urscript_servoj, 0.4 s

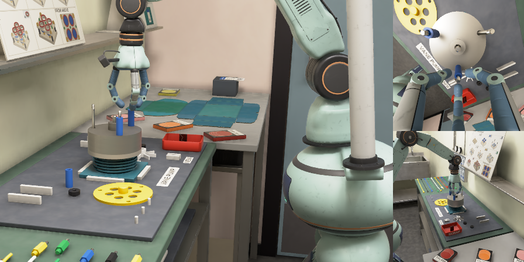R joints -11 19 97 -2 56 72, 480 94 183, 1 0 -100, 50 -87 0, 31, tips 0 -23 146, 20 11 146, -21 11 146. Torso joints 286. Base. Camera 67 1431 465, 17 -95 -24, -98 -18 3
servoj([-0.1944, 0.3318, 1.6938, -0.0294, 0.9831, 1.2562])
rq_move(200)
set_thumb([0.000, -0.023, 0.146])
set_index([0.020, 0.011, 0.146])
set_middle([-0.021, 0.011, 0.146])
set_torso([0.286])
set_base([0.000, 0.000, 0.0000])

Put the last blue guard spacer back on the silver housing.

servoj([-0.2527, 0.3530, 1.5426, -0.0360, 1.1172, 1.3136])
rq_move(198)
set_thumb([0.000, -0.024, 0.146])
set_index([0.020, 0.012, 0.147])
set_middle([-0.021, 0.012, 0.146])
set_base([0.000, 0.000, 0.0001])
